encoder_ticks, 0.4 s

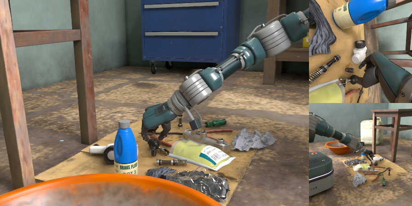R joints 60 5 -90 48 14 -55 40, 707 -31 69, 21 -54 -82, 93 37 0, 15, tips 15 26 124, 15 68 126, 6 43 74, -10 40 66, -21 39 60. Torso joints 33. Camera 494 936 424, 21 -95 -24, -98 -21 -2
2733,2109,1023,2589,2209,1420,2502,15,15,26,124,15,68,126,6,43,74,-10,40,66,-21,39,60,33

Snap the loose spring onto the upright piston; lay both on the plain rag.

2724,2098,1022,2564,2198,1434,2511,15,15,26,124,15,68,126,6,44,75,-10,40,67,-21,39,59,33
